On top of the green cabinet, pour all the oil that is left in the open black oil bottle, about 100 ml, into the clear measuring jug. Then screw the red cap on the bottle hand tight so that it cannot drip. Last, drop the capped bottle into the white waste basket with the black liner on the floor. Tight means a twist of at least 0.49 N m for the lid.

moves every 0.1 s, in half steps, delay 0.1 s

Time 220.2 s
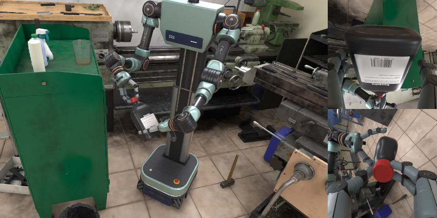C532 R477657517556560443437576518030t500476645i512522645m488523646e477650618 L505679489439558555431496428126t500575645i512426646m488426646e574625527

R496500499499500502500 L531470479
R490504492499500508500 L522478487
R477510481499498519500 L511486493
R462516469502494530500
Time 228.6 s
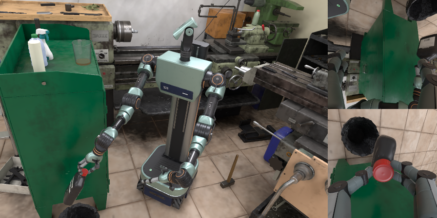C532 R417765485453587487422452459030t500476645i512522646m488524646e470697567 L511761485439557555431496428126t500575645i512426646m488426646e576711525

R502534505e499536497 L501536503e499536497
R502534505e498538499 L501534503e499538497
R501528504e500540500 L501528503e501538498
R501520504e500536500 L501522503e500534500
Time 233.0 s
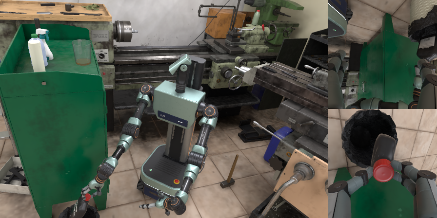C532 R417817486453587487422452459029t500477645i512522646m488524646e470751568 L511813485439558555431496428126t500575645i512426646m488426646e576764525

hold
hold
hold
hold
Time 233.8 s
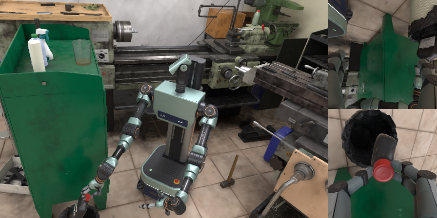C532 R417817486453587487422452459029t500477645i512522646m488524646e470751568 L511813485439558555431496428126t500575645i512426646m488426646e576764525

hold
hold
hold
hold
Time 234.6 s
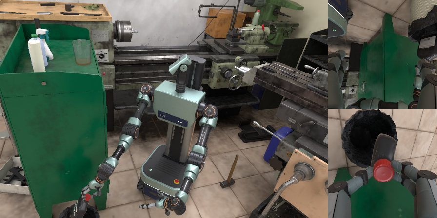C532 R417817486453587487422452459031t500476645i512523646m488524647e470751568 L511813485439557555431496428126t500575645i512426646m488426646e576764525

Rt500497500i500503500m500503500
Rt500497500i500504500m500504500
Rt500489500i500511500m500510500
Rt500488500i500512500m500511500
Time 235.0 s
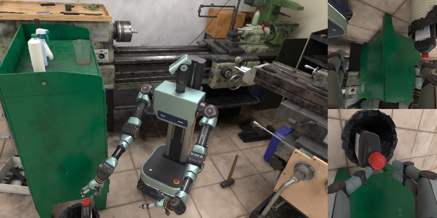C532 R417817486453587487422452459039t500472645i512527646m488528647e470750568 L511813485439557555431496428126t500575645i512426646m488426646e576764525

Rm500508500
hold
hold
hold
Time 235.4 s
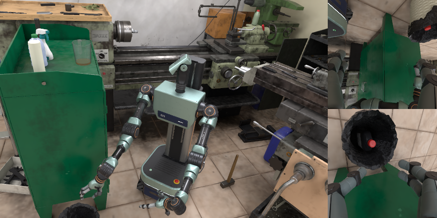C532 R417817486453587487422452459059t500461645i512537646m488537647e470750568 L511813485439557555431496428126t500575645i512426646m488426646e576764525

hold
R503494503
R507486505
R513474505
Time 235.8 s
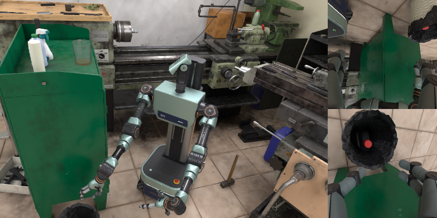C532 R417816486453587487422452459060t500461645i512538646m488537647e471752568 L511813485439557555431496428126t500575645i512426646m488426646e576764525

R519462505
R524454509
R526452511
R519462511
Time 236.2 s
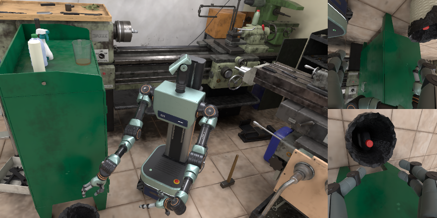C532 R422808487453587487422452459060t500461645i512538646m488537647e475758571 L511813485439557555431496428126t500575645i512426646m488426646e576764525

R512474509
R507486505
hold
hold
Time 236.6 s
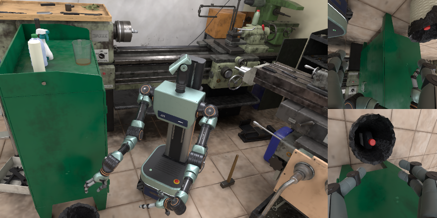C532 R424804488453587487422452459060t500461645i512538646m488537647e477759571 L511813485439557555431496428126t500575645i512426646m488426646e576764525

hold
hold
R500498500
R501500496
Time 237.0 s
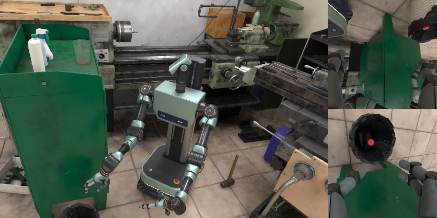C532 R424804488453587487422452459060t500461645i512538646m488537647e477759571 L511813485439557555431496428126t500575645i512426646m488426646e576764525

hold
hold
hold
hold
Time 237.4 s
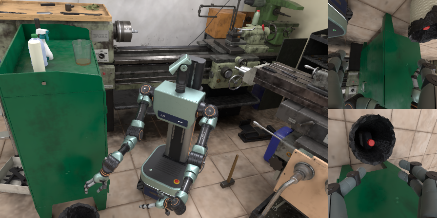C532 R424804487453587487422452459060t500461645i512538646m488537647e476758571 L511813485439557555431496428126t500575645i512426646m488426646e576764525

R499498502
hold
hold
hold
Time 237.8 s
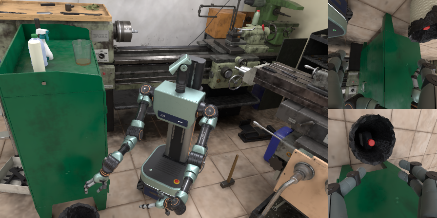C532 R424804487453587487422452459060t500461645i512538646m488537647e476758571 L511813485439557555431496428126t500575645i512426646m488426646e576764525

hold
hold
hold
hold
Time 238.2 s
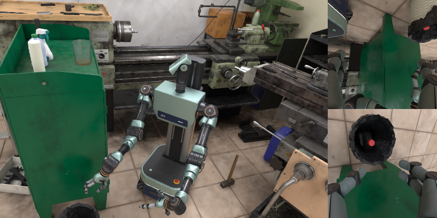C532 R424804487453587487422452459060t500461645i512538646m488537647e476758571 L511813485439557555431496428126t500575645i512426646m488426646e576764525

hold
hold
hold
hold
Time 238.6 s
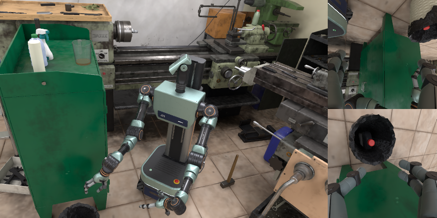C532 R424804487453587487422452459060t500461645i512538646m488537647e476758571 L511813485439557555431496428126t500575645i512426646m488426646e576764525

hold
hold
hold
hold
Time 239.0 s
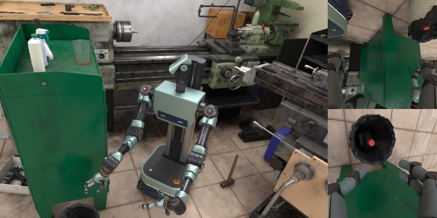C532 R424804487453587487422452459060t500461645i512538646m488537647e476758571 L511813485439557555431496428126t500575645i512426646m488426646e576764525

hold
hold
hold
hold
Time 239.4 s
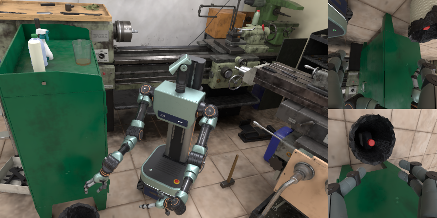C532 R424804487453587487422452459060t500461645i512538646m488537647e476758571 L511813485439557555431496428126t500575645i512426646m488426646e576764525

done
